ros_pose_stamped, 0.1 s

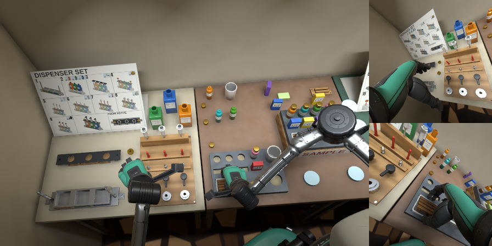R 425 42 54, 1 5 -100, 88 -47 -2, 53, tips 15 12 124, 24 80 125, 6 81 125, -10 41 64, -22 40 57. L 538 295 241, 1 1 -100, -100 0 -1, 96, tips 15 12 123, 21 -106 124, 4 -106 125, -13 -107 122, -28 -104 102. Base. Camera 216 294 1056, 45 -23 -87, -53 -84 -6
right_pose: {position: {x: 0.4251, y: 0.0421, z: 0.0537}, orientation: {x: -0.858, y: -0.512, z: -0.015, w: 0.019}}
right_gripper: {position: 0.0533}
right_thumb: {thumb_x: 0.0149, thumb_y: 0.0123, thumb_z: 0.1243}
right_index: {index_x: 0.0240, index_y: 0.0802, index_z: 0.1252}
right_middle: {middle_x: 0.0061, middle_y: 0.0809, middle_z: 0.1253}
right_ring: {ring_x: -0.0097, ring_y: 0.0411, ring_z: 0.0640}
right_little: {little_x: -0.0217, little_y: 0.0397, little_z: 0.0571}
left_pose: {position: {x: 0.5384, y: 0.2955, z: 0.2415}, orientation: {x: -0.707, y: 0.707, z: 0.000, w: 0.005}}
left_gripper: {position: 0.0960}
left_thumb: {thumb_x: 0.0151, thumb_y: 0.0120, thumb_z: 0.1231}
left_index: {index_x: 0.0211, index_y: -0.1057, index_z: 0.1242}
left_middle: {middle_x: 0.0040, middle_y: -0.1062, middle_z: 0.1253}
left_ring: {ring_x: -0.0125, ring_y: -0.1069, ring_z: 0.1215}
left_little: {little_x: -0.0281, little_y: -0.1044, little_z: 0.1022}
base: {forward: 0.0000, left: 0.0000, turn_left: 0.000}

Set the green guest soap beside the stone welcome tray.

right_pose: {position: {x: 0.4248, y: 0.0421, z: 0.0608}, orientation: {x: -0.858, y: -0.512, z: -0.015, w: 0.019}}
right_gripper: {position: 0.0536}
right_thumb: {thumb_x: 0.0150, thumb_y: 0.0121, thumb_z: 0.1243}
right_index: {index_x: 0.0239, index_y: 0.0800, index_z: 0.1253}
right_middle: {middle_x: 0.0060, middle_y: 0.0810, middle_z: 0.1252}
right_ring: {ring_x: -0.0098, ring_y: 0.0412, ring_z: 0.0643}
right_little: {little_x: -0.0214, little_y: 0.0395, little_z: 0.0580}
